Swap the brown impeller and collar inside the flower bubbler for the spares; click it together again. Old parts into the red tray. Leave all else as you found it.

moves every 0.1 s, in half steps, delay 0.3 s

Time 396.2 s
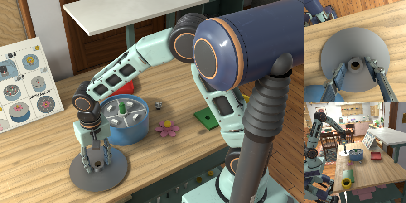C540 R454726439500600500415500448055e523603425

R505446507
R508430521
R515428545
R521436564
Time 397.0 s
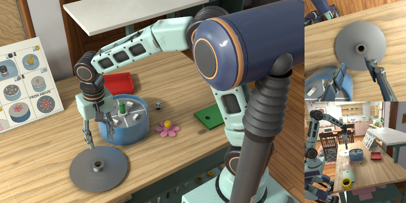C540 R459704453499600500415500448055e534598424

R533472591500500500500
R533476591
R532484583
R528490573
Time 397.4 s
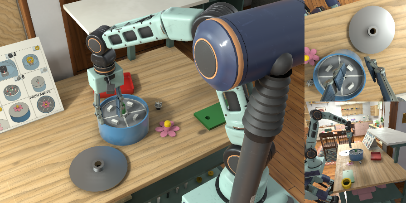C540 R467696472499600500415499448055e537598428

R518504550
R509514527
R503510512
hold
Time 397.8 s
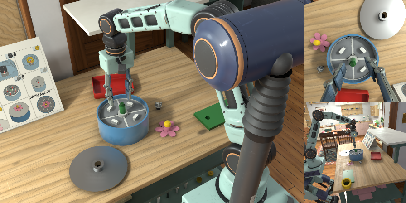C540 R473694488499600499415499448055e537600434

hold
hold
R500514500500500500495
R500528500
R500544500500500498500
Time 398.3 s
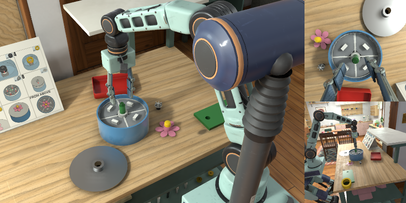C540 R473695489500600500415500448055e537600435

R500552500
R500550498
R500538500
R500528500
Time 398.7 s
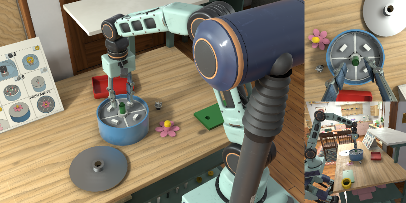C540 R473703489500600500415500448050e534602437

R500520500
R502510500
hold
R500500500
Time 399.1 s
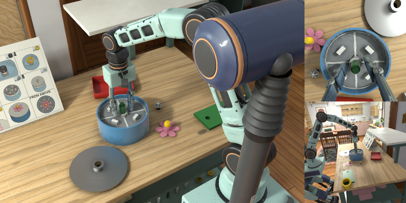C540 R473711489500600500415500448050e533603438

hold
R500500500500500500460
R500500500500500500460
R500500500500500500460
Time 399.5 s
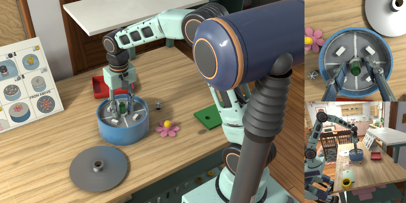C540 R473712489500600500415500448050e533603438

R500500500500500500460
hold
hold
R500498500
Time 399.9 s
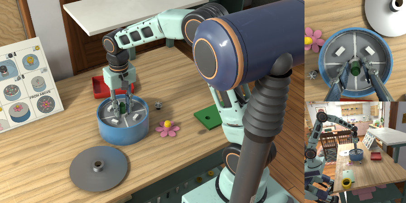C540 R473712489500600500415500448034e533603438

R500484500
R500468500
R500450500
R498436500
R498428500
